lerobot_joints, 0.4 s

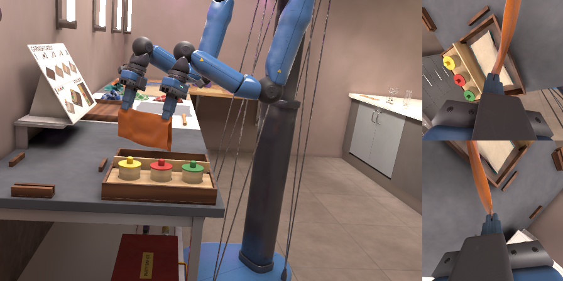R joints -10 8 106 4 -96 -102, 530 -118 1031, 29 13 -95, 87 38 32, 2. L joints -31 4 111 -16 -103 -40, 456 54 1032, 29 13 -95, -87 -38 -32, 2. Torso joints 840. Base. Camera 1033 1116 1286, -57 -78 -26, -82 56 10
{"right_j1.pos": -10.4, "right_j2.pos": 7.9, "right_j3.pos": 105.8, "right_j4.pos": 4.2, "right_j5.pos": -95.7, "right_j6.pos": -102.4, "right_grip.pos": 2, "left_j1.pos": -31.4, "left_j2.pos": 3.6, "left_j3.pos": 111.1, "left_j4.pos": -15.7, "left_j5.pos": -103.3, "left_j6.pos": -40.0, "left_grip.pos": 2, "t1.pos": 840.3, "forward.pos": 0.0, "left.pos": 0.0, "turn_left.pos": 0.0}

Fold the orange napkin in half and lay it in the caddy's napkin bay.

{"right_j1.pos": -14.5, "right_j2.pos": 12.3, "right_j3.pos": 99.5, "right_j4.pos": 7.8, "right_j5.pos": -93.1, "right_j6.pos": -110.8, "right_grip.pos": 3, "left_j1.pos": -30.7, "left_j2.pos": 0.6, "left_j3.pos": 114.1, "left_j4.pos": -19.8, "left_j5.pos": -105.9, "left_j6.pos": -29.5, "left_grip.pos": 3, "t1.pos": 840.3, "forward.pos": 0.0, "left.pos": -0.1, "turn_left.pos": 0.0}
